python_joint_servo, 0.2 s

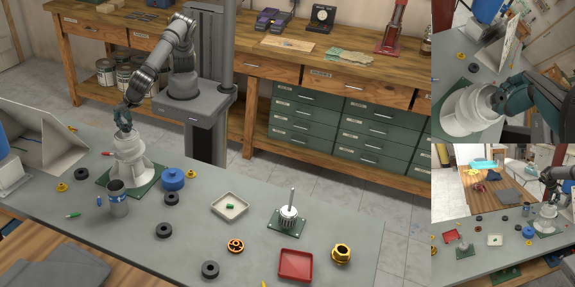R joints -38 33 -34 82 -12 79 111, 502 24 228, 2 9 -100, -17 -98 -9, 21, tips 11 22 105, 21 56 106, 5 56 105. Torso joints 575. Base. Camera 1407 796 1014, -73 -34 -60, -44 90 2
arm.servo_j([-0.671, 0.581, -0.596, 1.438, -0.214, 1.384, 1.929])
arm.gripper.move(0.021)
arm.move_thumb(0.011, 0.022, 0.105)
arm.move_index(0.021, 0.056, 0.106)
arm.move_middle(0.005, 0.056, 0.105)
torso.move(0.575)
base.move(0.000, 0.000, 0.000)

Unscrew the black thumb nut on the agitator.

arm.servo_j([-0.700, 0.342, -0.545, 1.741, -0.427, 0.974, 1.487])
arm.gripper.move(0.007)
arm.move_thumb(0.016, 0.044, 0.097)
arm.move_index(0.018, 0.042, 0.102)
arm.move_middle(0.005, 0.046, 0.101)
